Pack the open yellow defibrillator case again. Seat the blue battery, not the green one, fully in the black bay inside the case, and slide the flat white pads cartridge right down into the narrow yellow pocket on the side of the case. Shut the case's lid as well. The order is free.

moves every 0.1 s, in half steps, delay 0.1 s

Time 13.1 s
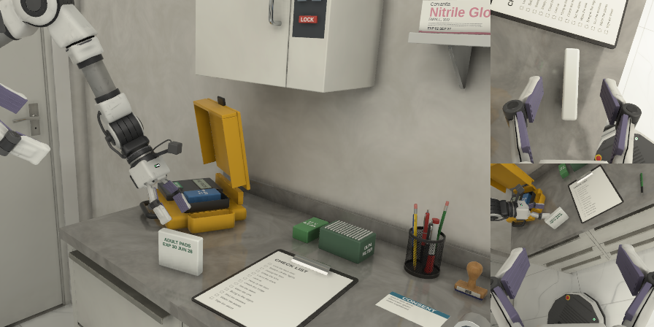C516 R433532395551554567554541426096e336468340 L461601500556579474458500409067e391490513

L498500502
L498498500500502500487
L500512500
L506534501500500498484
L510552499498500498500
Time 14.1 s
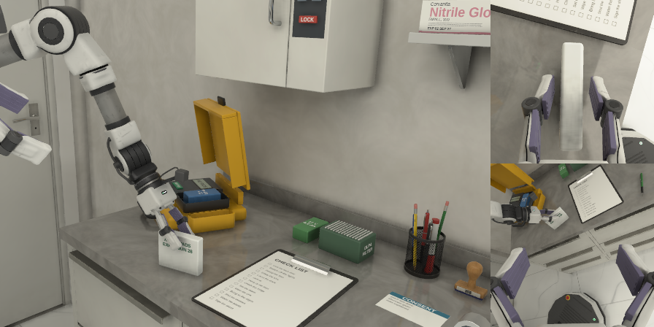C516 R433532395551554567554541426096e336468339 L465617499555579472456499410041e398503513

hold
L496498502500498500472
hold
hold
hold
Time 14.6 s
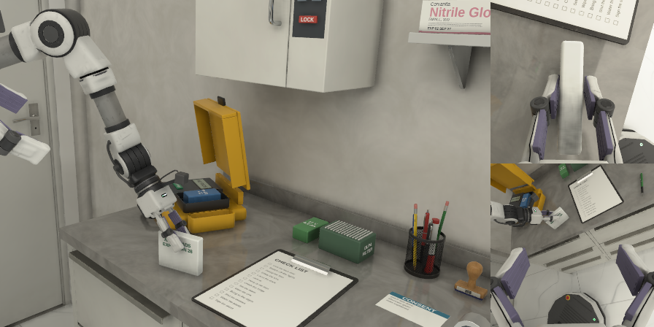C516 R433532395551554567554541426096e336468339 L465618499555579473457499410022e398505513

L498500502
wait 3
L498496502
L498478504502500500500
L499458512502498500500
L504448539500488504500
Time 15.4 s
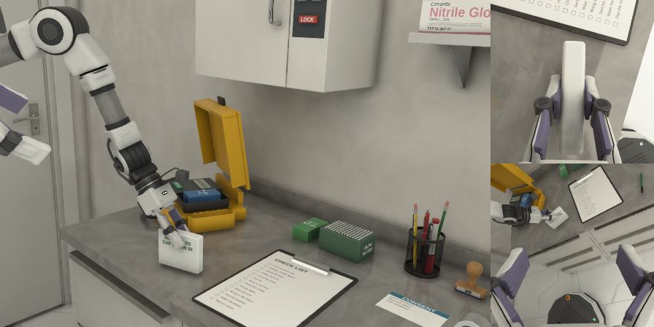C516 R433532395551554567554541426096e336468339 L465615499555579474457500410022e398504513

L511452571499476508500
L515462590499468510500
L519470596499462508500
L521478596501460506500
L519480592504460504500
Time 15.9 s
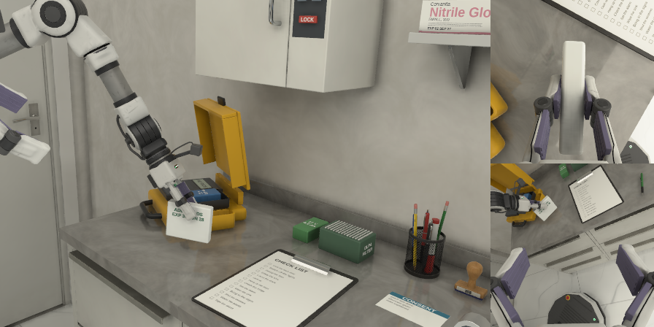C516 R433532395551554567554541426096e336468339 L470605519555583486480497402022e394496524

L517482590504458502500
L515482588504458500500
L515486590504460496500
L515488588505462492500
L516492584505462490500
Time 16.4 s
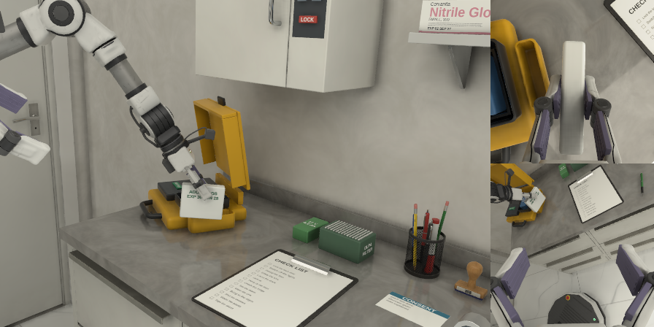C516 R433532395551553567554541426096e336468339 L475601542555583508516499401022e394495534

L514492578505464488500
L510496559505472490500
L504498541505482492500
L500500520502490496500
hold
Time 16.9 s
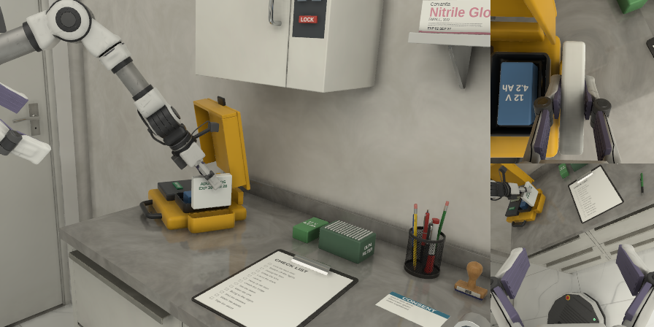C516 R433532395551554567554541426096e336468339 L479600558557579524539500408022e394499540

hold
hold
L496512502
L494526501
L496538502
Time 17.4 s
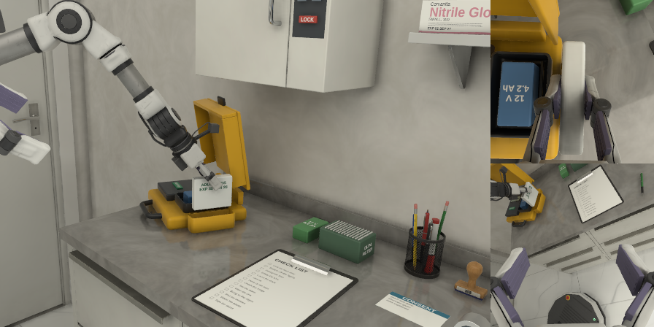C516 R433532395551554567554541426096e336468339 L479602558556579525540500408022e395500540

L496540502
L496540500
L494534499
L494530499
L496522502
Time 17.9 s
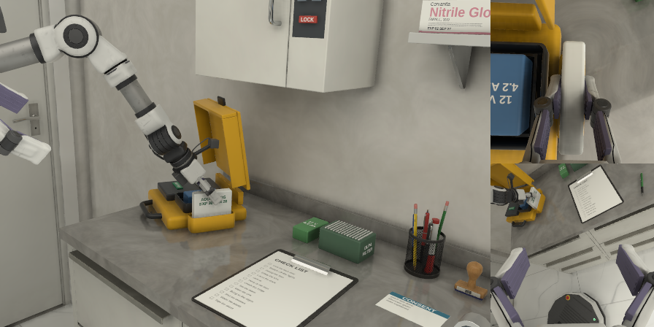C516 R433532395551554567554541426096e336468339 L479612558557579525540500408022e398508540

L494520501
L494516501
hold
L494504499
hold
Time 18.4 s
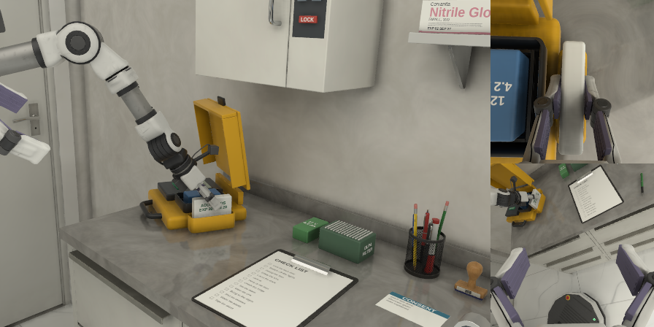C516 R433532395551554567554541426096e336468339 L479616558557579525540500408022e399511540

hold
L496502502500500500520
hold
L496500502
L494492501
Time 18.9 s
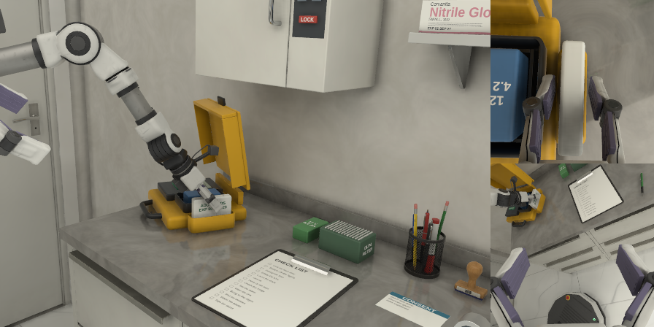C516 R433532395551554567554541426096e336468339 L479616558557579525540500408043e399511540

L488476497
L482458494
L478442494
L474434497500498498511
L471424511507498493500
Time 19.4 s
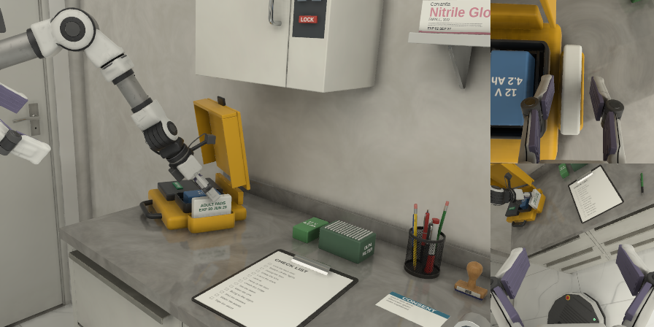C516 R433532395551554567554541426096e336468339 L477607557557578525540500408043e397504539

L469412527511496487515
L470406541518496480500
L471404547521498474510
L475406548521500470500
L479412548519500468508
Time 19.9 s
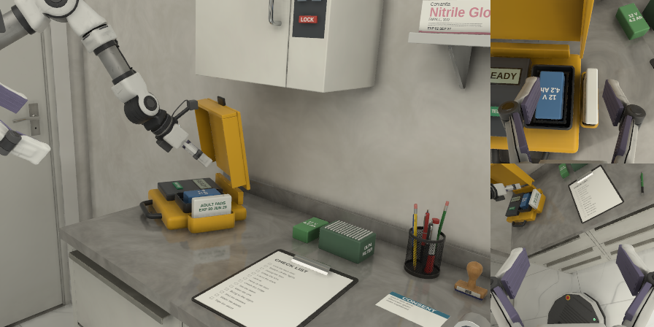C516 R433532395551554567554541426096e336468339 L470583565569564535542505409073e386487545

L481418548515500465500
L485422547514502463500
L487426547512504461500
L489430549512504461500
L491432553512502461500
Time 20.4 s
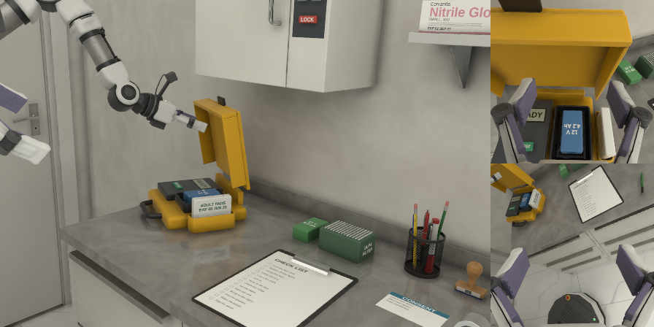C516 R433532395551554567554541426096e336468339 L466563577585534540541502409080e375480559

L494434558512500461500
L502444560512500463500
L508456561513500467500
L511474549513502475500
L511488535510502483500
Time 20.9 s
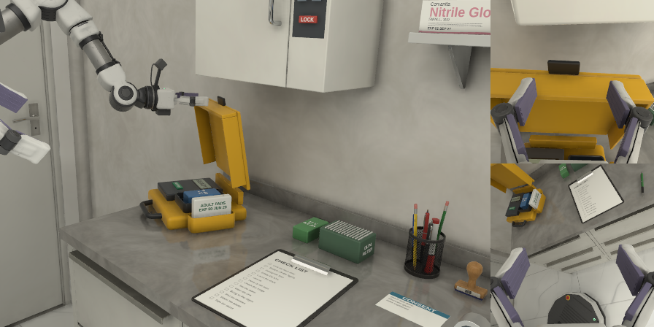C516 R433532395551554567554541426096e336468339 L467549591591503541541499409080e368485575

L506496519
L500496504502500496500
hold
hold
hold
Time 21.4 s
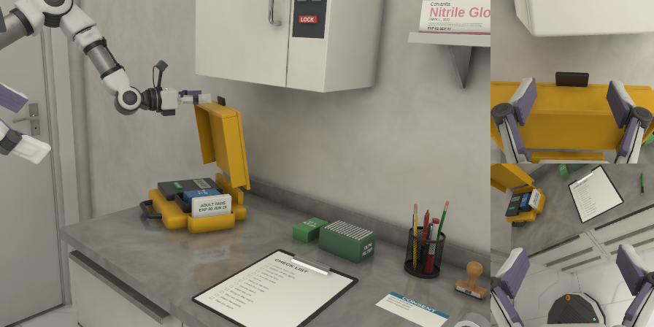C516 R433532395551554567554541426096e336468339 L468548594592496540540500408080e368489578

hold
L500498502
hold
hold
hold
L510500505500500500495
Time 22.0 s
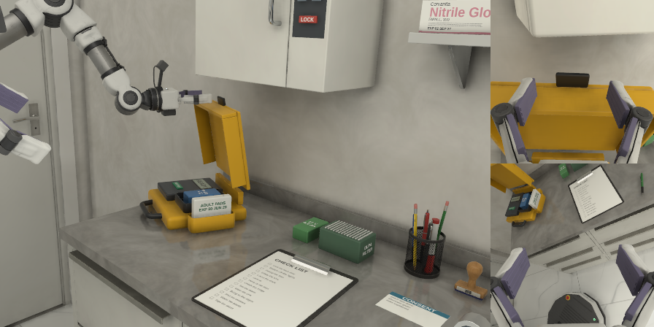C516 R433532396551554567554541426096e336468339 L469548595592496540540500408080e369489578

L521504510500500500488
L529508511
L531508513500498500496
L525506513
L519504508
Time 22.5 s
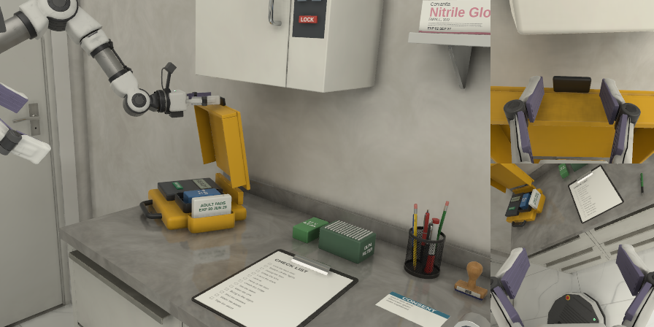C516 R433532395551554567554541426096e336468339 L475549597591496540540500408064e373492575

L508500503
hold
L496498500
L498498500500500502483
hold
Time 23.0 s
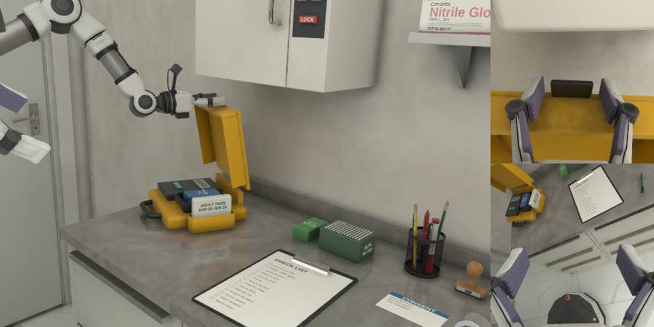C516 R433532395551554567554541426096e336468339 L478550598591496541541500409064e375493573

hold
hold
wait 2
L477502490498500504500
L456508482495500510500
L431518469492502517500
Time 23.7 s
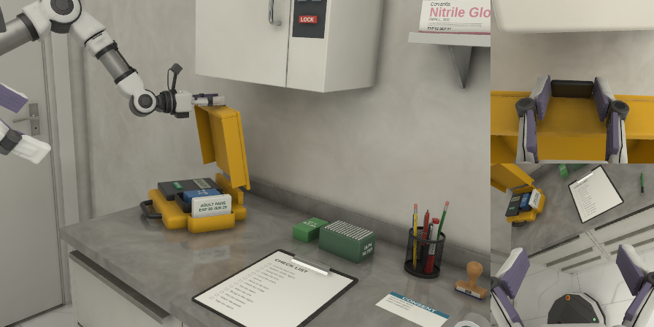C516 R433532396551554567554541426096e336468339 L477550598591498541541500409050e375492574

L415528463490500523500
L410538459489500525500
L411548461489502525500
L413558461487502525500
L419566464487502527500
